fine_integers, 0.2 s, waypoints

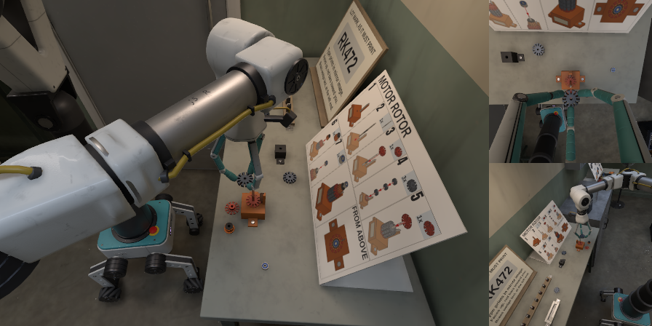R 486 -264 134, 0 0 -100, -63 -78 0, 33, tips 0 -21 199, 20 12 199, -20 12 199. Base. Camera 463 -639 610, 4 66 -75, 100 -9 -3
48562,-26432,13389,29608,-10499,-45,3278,0,-2138,19881,2011,1228,19900,-1998,1222,19899,0,0,0

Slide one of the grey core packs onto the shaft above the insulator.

48862,-26444,13281,29633,-10438,-68,1835,0,-1064,19577,619,367,19452,-630,477,19497,3,5,1
